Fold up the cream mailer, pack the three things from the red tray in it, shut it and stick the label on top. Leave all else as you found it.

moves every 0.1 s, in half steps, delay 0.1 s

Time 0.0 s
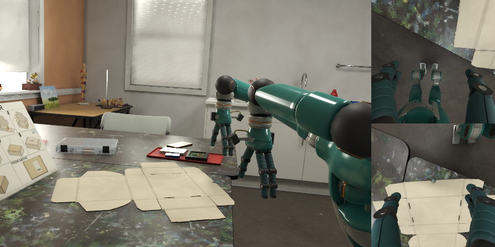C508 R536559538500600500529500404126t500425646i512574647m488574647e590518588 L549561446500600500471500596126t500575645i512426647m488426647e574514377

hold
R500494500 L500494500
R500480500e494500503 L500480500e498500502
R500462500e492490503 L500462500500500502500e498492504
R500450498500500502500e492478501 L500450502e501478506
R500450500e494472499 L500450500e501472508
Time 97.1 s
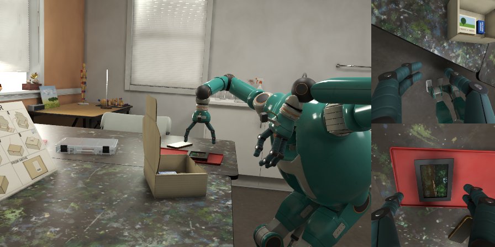C508 R521572628500600500401500511120t500431646i512568647m488568647e560501691 L561553480461591515478476595043t500531646i512470646m488471646e649499435

R494566499
R496574498
R496562498
R498548498
R500534500
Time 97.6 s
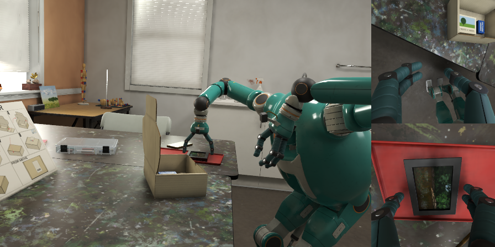C508 R520588627500600500401500512119t500432646i512568647m488567647e555508690 L561553480461591515478476595043t500531646i512470646m488471646e649499435

R500518500
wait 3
Rt500505500i500495500m500496500
hold
Rm500496500
Rt500502500i500496500m500496500
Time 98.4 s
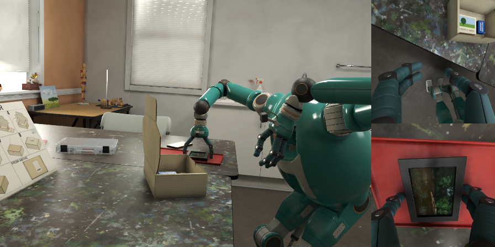C508 R520591627500600500401500512109t500437646i512563647m488563647e554509690 L561553480461591515478476595043t500531646i512470646m488471646e649499435

Rt500502500i500496500m500496500
Rt500502500i500496500m500496500
Rt500503500i500496500m500496500
Rt500499500i500496500m500496500
Ri500501500m500501500
Rt500505501i500497500m500498500
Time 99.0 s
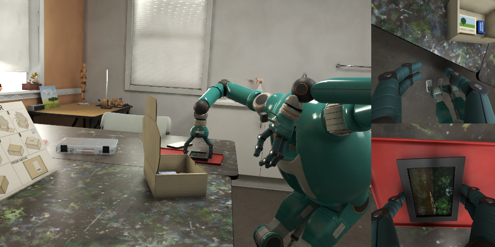C508 R520591627500600500401500512104t500437645i512558647m488558647e554509690 L561553480461591515478476595043t500531646i512470646m488471646e649499435

Rt500512502i500494501m500495501
Rt500514502i500490501m500490501
R500480500i500490501
R500446500500502500500t500513501i500488501m500489501
R493426489500500500500
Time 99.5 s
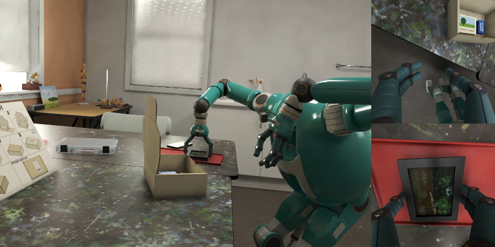C508 R520585627500600500401500512101t500440646i512558647m488558647e555506690 L561553480461591515478476595043t500531646i512470646m488471646e649499435

R479426470500494500500
R459442441500488500500e441538467
R436460411502482500500e404562438
R422472391502478502500e387572406
R419478383500478502500e396560389
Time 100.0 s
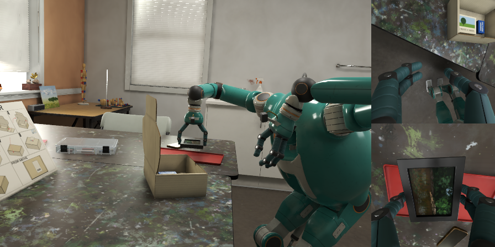C508 R507571610500600500400500500101t500440646i512558647m488558647e538517678 L561553480461591514478476595043t500531646i512470646m488471646e649499435

R421478385500478502500
R421478385500478502500
R427480382500478502500
R441482377500480502500
R463486375500484502500
